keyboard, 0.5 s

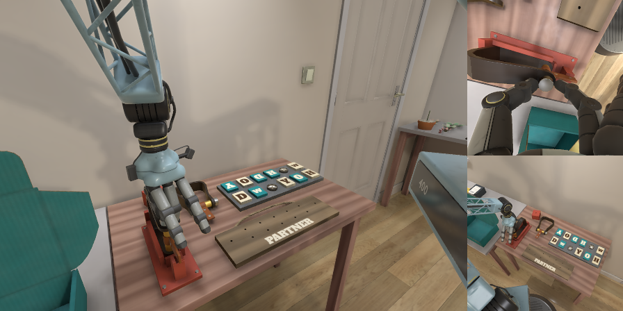R -177 346 464, 0 100 0, 70 0 -72, 29, tips 0 -25 176, 30 126 155, 0 28 181, -30 126 155. Camera 497, -1 38 93, 100 2 0

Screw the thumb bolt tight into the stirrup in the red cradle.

> d1 s1 q40 z7 thumb 0 -4 -1 index 0 -1 1 middle 0 -3 -3 ring 0 -1 1
